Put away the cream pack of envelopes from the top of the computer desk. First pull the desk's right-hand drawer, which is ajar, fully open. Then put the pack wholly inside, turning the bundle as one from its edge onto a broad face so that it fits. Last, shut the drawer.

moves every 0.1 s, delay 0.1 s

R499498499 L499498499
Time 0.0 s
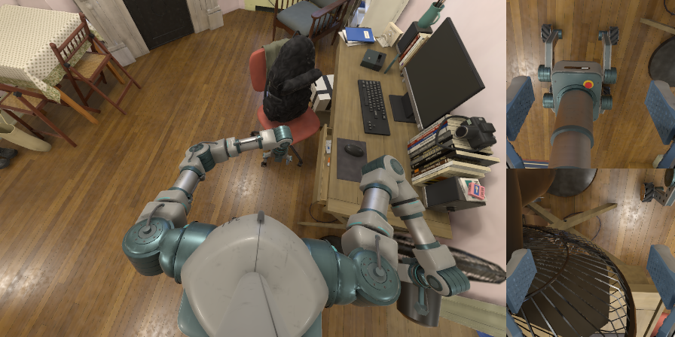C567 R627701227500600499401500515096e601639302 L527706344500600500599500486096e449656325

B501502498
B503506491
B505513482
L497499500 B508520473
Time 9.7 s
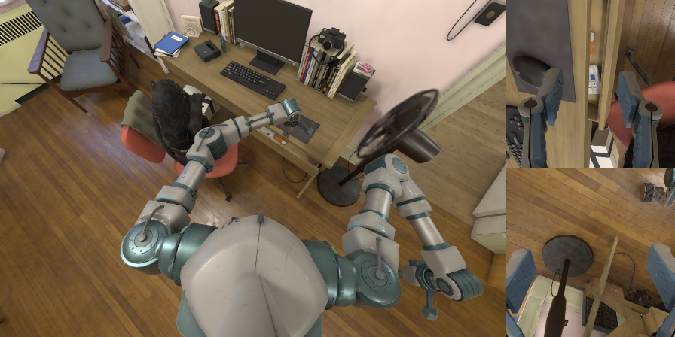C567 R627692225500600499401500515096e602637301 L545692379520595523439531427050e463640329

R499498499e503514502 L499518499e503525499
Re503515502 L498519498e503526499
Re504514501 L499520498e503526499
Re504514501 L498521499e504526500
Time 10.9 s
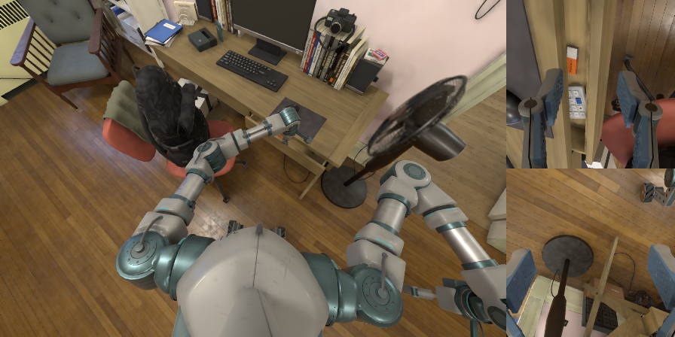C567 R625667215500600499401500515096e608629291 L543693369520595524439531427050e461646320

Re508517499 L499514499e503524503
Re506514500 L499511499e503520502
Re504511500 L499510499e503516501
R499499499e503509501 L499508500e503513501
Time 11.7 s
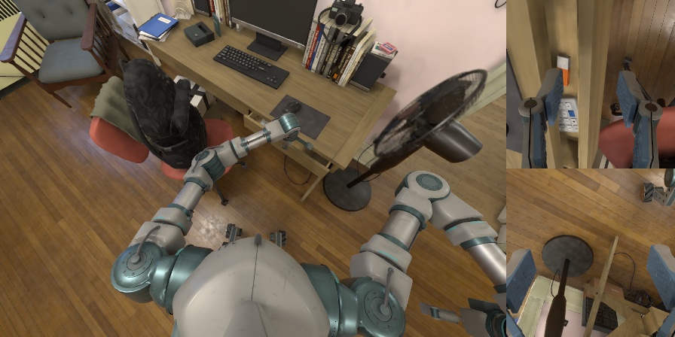C567 R624654207500600499401500515096e613625281 L542691361520595524439531427050e459649313

hold
hold
hold
L500503500
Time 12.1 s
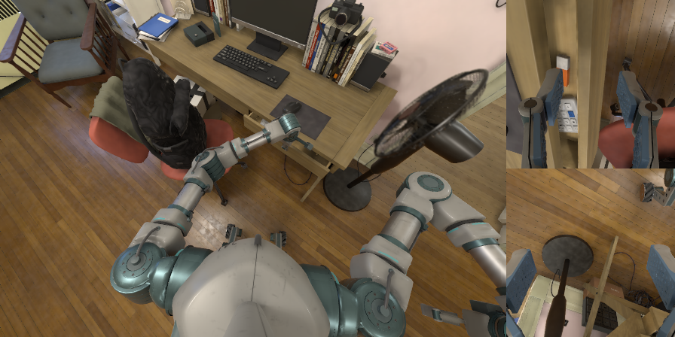C567 R624654207500600499401500515096e613625281 L542691361520595524439531427050e459649313

L501507501
L502514503
L503520505
L504524506
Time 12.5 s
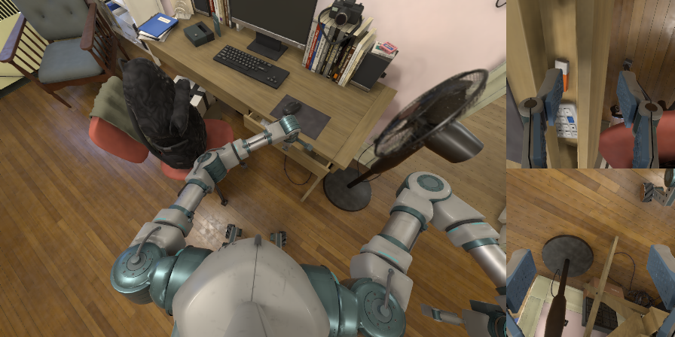C567 R624654207500600499401500515096e613625281 L543695362519595523439530427050e461650312

L505524506
L505522505
L503520504
L502514503
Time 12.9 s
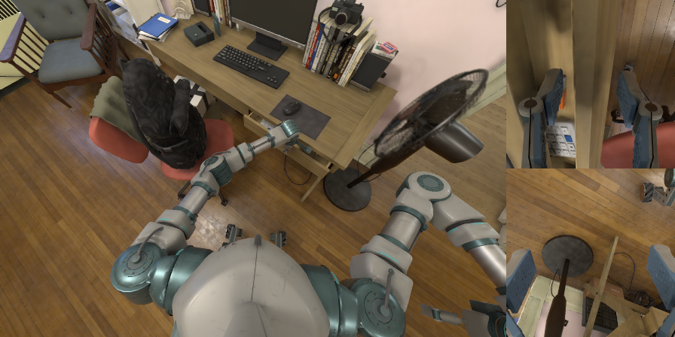C567 R624654207500600499401500515096e613625281 L545706365519595523439530427050e466652310

L501508502
L500502500
hold
hold
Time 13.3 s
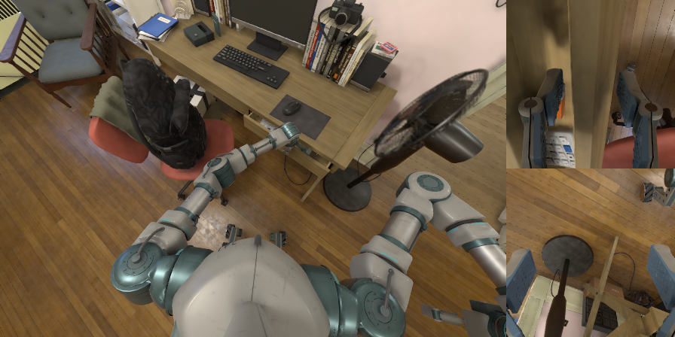C567 R624654207500600499401500515096e613625281 L546710366519595523439530427050e468652308

L498498499500500499460
L499498499500500499460
L499498499500500500460
L499498499501500500463
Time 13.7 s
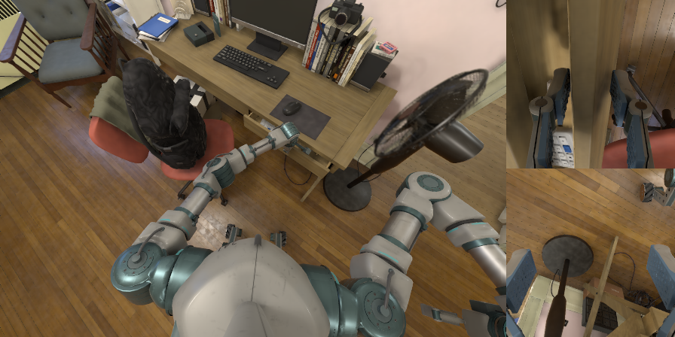C567 R624654207500600499401500515096e613625281 L546710366520595523439531427032e468653309

L499498499501500500500
hold
L499498498
L497498496
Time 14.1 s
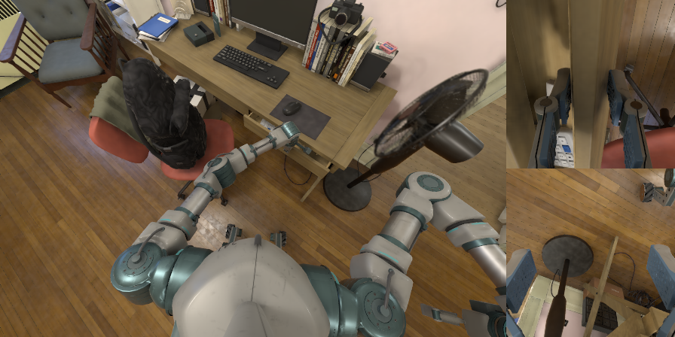C567 R624654207500600499401500515096e613625281 L546710366519596522439529426031e469652308

L494498493
L488498486
L482498479
L476498471
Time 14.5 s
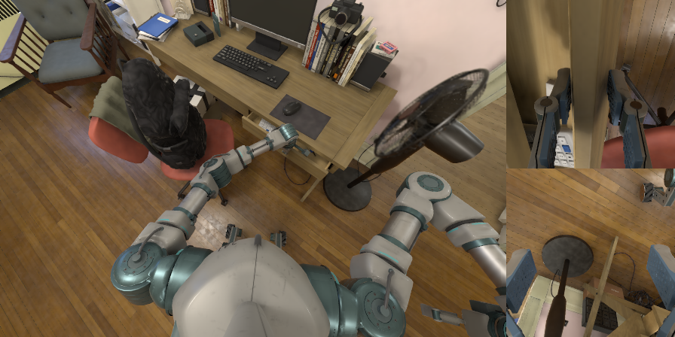C567 R624654206499600499401500515096e613625280 L541710361519596522439529426031e461656309

L471498465
L468499462
L468499461
L468499461
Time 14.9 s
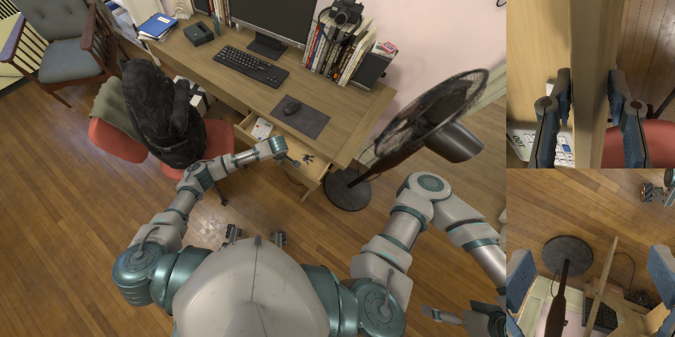C567 R624654206499600499401500515096e613625280 L531710348519596523439529426031e447663308

L467499461
L467499461
L467499461
L467499461
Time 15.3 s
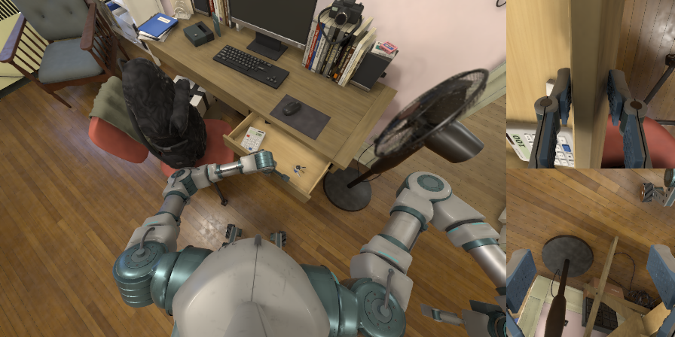C567 R624654207499600499401500515096e613625281 L518709332519596523439530426031e431668304

L468500462
L471500466
L476500471
L482500479
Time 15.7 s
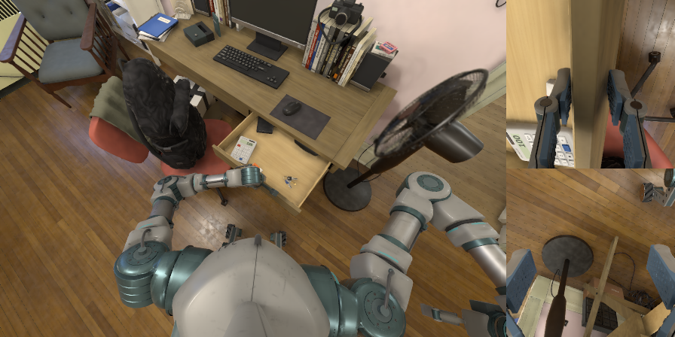C567 R624654207499600499401500515096e613625281 L506709318519596523439530426031e418672299

L487500485
L491500491
L494500494
L496500496
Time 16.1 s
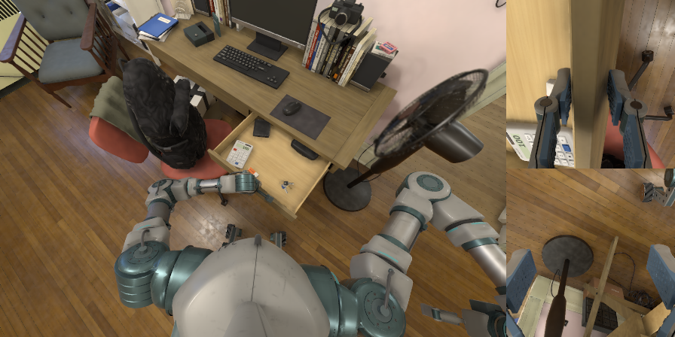C567 R624654207499600499401500515096e613625281 L502709313519596522439529426031e413673296

hold
hold
R498496498e497495503
R498494498e497491504 L496499496502500499523
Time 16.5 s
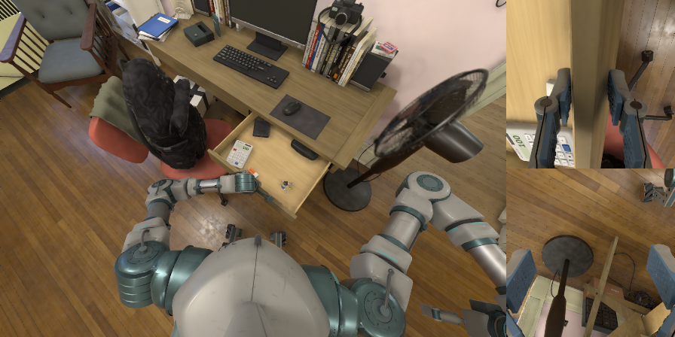C567 R624654207499600499401500515096e613625281 L501709312519596522439529426031e413673296

R498491499e496487505 L495497496
R498489499e496485505 L495492495
R499486499e496479505 L496483496
R500485499e495476505 L495476495e500492508
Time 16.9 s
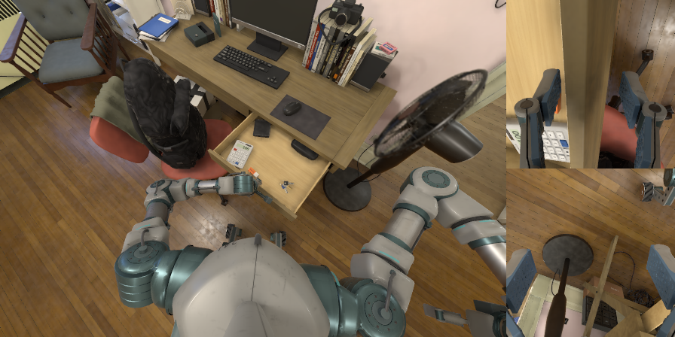C567 R624651207500600499401500515096e613619283 L501708312519595524439531427054e412672296

R500484499e495478504 L492467493500499500500
R499484499e495481503 L489462493499498500500
R499484499e493480503 L483459495498496501500e493472519
R499484499e492476504 L478457499496494502500e486455526
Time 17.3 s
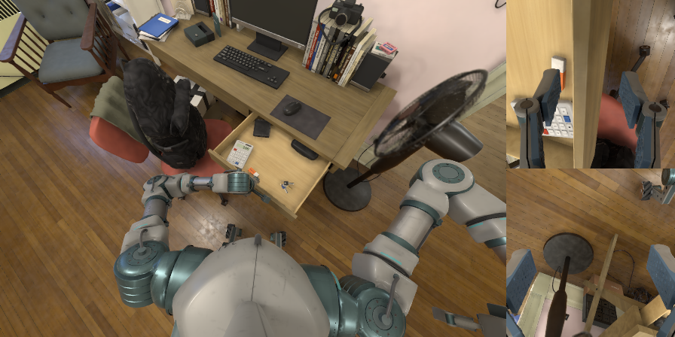C567 R625644207499600499401500515096e611607283 L496691309519595524442530424054e410665302

R499484499e492478503 L473455502495492502500e480444525
R499484499e493483502 L470455503494490502500e476441519
R499483499e493485502 L468455504494489503500e474438512
R499484499e492484502 L467455505494489503500e473439504
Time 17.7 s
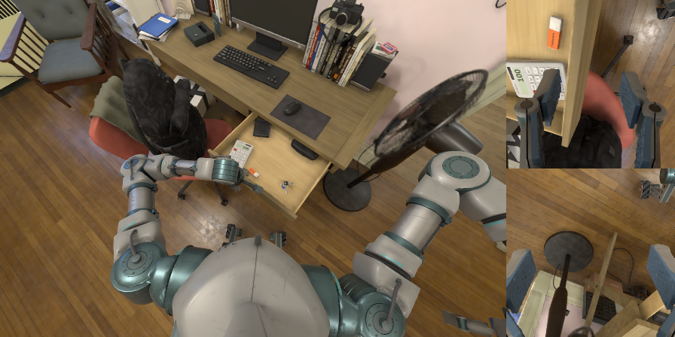C567 R625638207499600499401499515096e610599283 L486675310514597520450524417054e403647309

R499485499e492485502 L466457504494489502500e472453495
R498484499e492486501 L464460502494490502500e471462488
R499485499e492486501 L459464500495491502500e468467481
R499488498e492487501 L455469499495492502500e465474474
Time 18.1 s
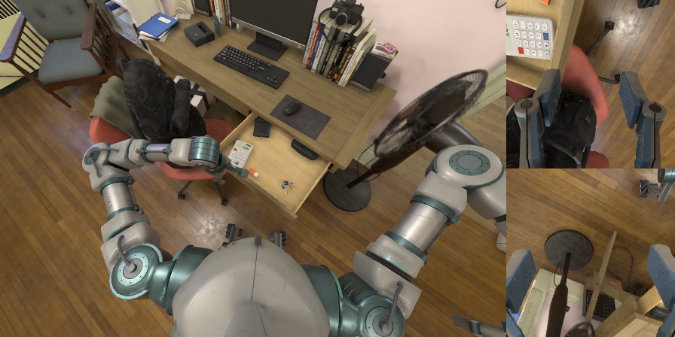C567 R625632207499600499401499515096e607591283 L469656312507599513464515408054e387622305

R499491498e494492502 L452474497496493502500
R499493499 L450476497496493502500
L449478496496493502500
L449477496496494501500
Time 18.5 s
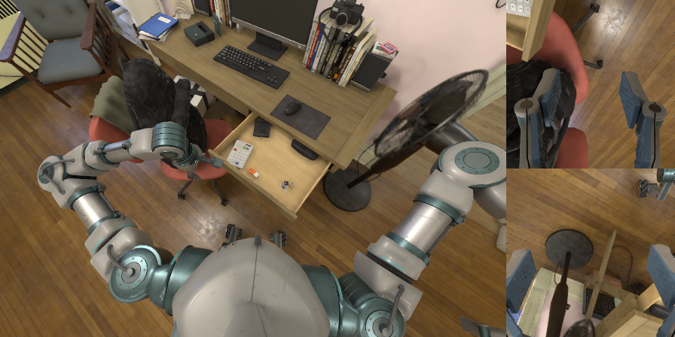C567 R625629207499600499401499515096e606587282 L451647311504600509472510404054e376617294

L449477496496494502500
L450478496496493502500
L454480497497494502500
L461483497498495501500
